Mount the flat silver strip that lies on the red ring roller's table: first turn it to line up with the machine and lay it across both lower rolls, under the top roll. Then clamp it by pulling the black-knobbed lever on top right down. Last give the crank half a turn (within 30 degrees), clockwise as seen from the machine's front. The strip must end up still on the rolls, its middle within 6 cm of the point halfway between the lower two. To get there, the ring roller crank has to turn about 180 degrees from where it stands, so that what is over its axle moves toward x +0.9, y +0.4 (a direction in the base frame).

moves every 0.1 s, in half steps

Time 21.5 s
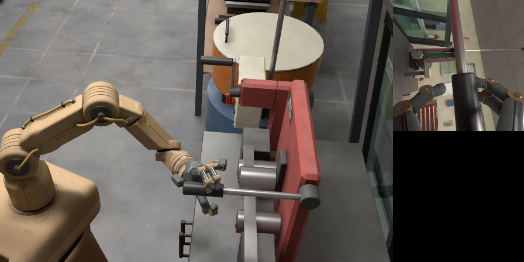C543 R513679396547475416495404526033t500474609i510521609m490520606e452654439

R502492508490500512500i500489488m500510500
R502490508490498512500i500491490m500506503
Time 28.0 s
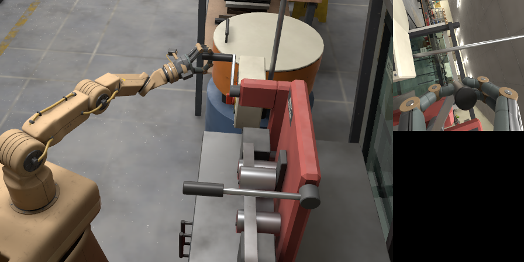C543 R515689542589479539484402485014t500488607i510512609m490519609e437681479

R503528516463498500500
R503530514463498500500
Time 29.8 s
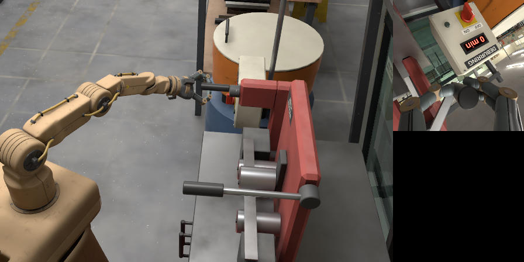C543 R515721541586536536482455588014t500488607i510513609m490520610e437683478

R500520473463496500500
R500518473463496500500
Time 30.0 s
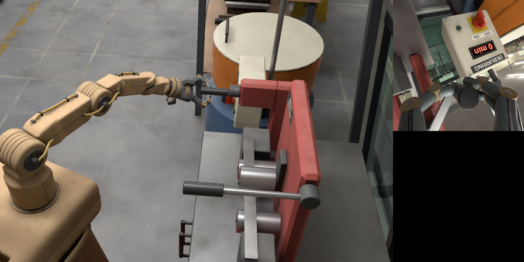C543 R515724538585541532481468593014t500488607i510513610m490520610e437683478

R499516469461498500500
R501514467461498498500i500489493m500483491
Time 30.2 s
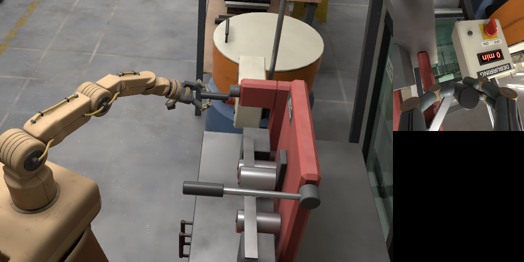C543 R515726535585545526480482596014t500488607i510513610m490520610e437683478

R501512467463496498500
R499508467463496500500
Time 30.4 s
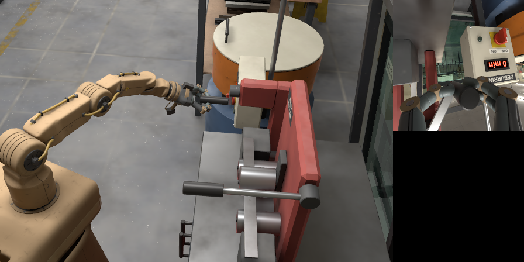C543 R514727533585548522480492598014t500488607i510512610m490520610e437683478

R501506465463498500500
R501504465463498500500
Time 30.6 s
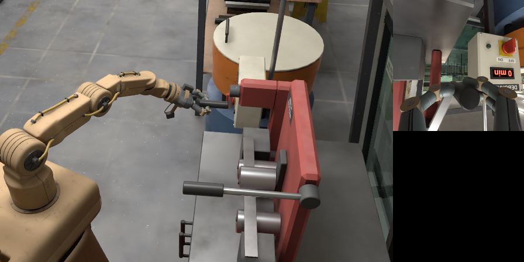C543 R514729529585551514479509597014t500488607i510512609m490520610e437684478

R499500466465496499500
R499498467467496499500
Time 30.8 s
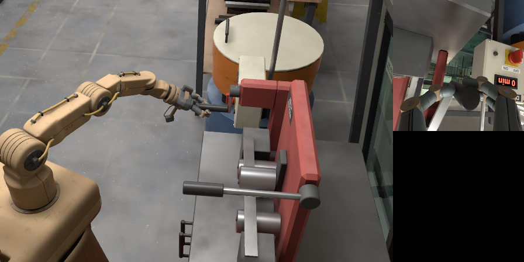C543 R514730526585552509478518596014t500488607i510512609m490520610e437683478

R500496471471498498500t500511495m500482490
R501494475475498499500
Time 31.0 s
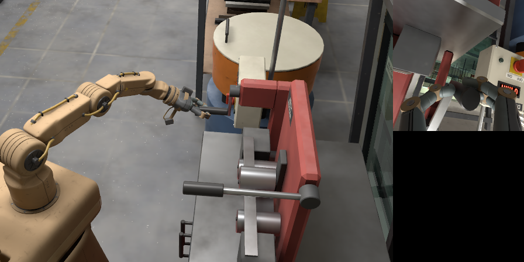C543 R514731523585553503478531592013t500488607i510511609m490521610e437684479

R500492480480498500500
R500492484485498499500
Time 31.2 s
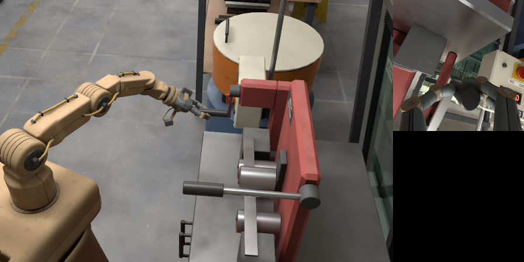C543 R514731521585553499478537590013t500489607i510511609m490521610e437684479

hold
R501492496498498500500
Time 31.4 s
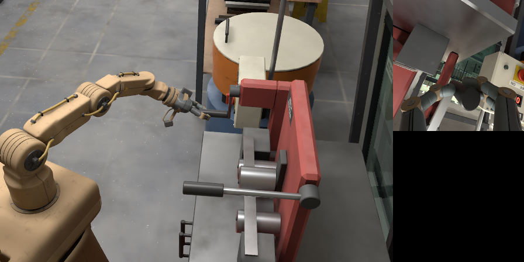C543 R513731520585552498478539589013t500489607i510511609m490521610e437684479

hold
hold
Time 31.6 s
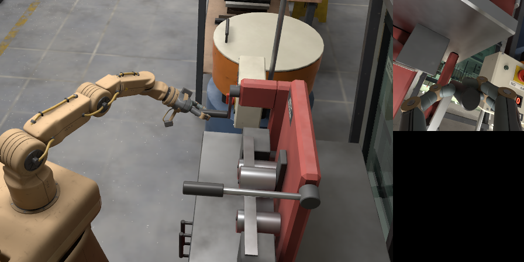C543 R513731520585553498478539589013t500489607i510511609m490521610e437684479

R503492505508498500500t500507496i500493496m500487493
R503492512516498500500t500502499i500498499m500496499
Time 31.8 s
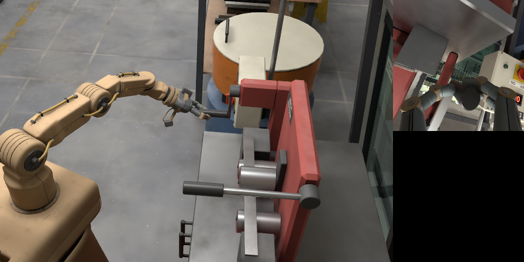C543 R513731520585553499478538590014t500488607i510511609m490521610e437684479

R503492512t500499500i500501500m500501500
R504492507506498501500t500499500i500501500m500501500
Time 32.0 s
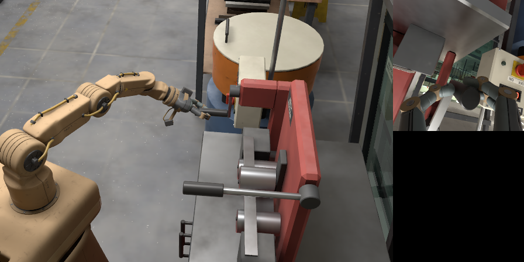C543 R514731522585553502478533592016t500487608i510513610m490522611e437684479

R502492502t500498500i500502499m500502500
R500492500t500497500i500502499m500502500
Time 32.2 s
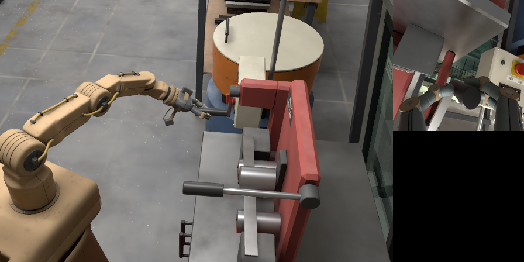C543 R514730522585553502477533592019t500487607i510515611m490524611e437683479

R494492499t500491501i500509498m500506499
R482490500500500500500t500486501i500514498m500511500
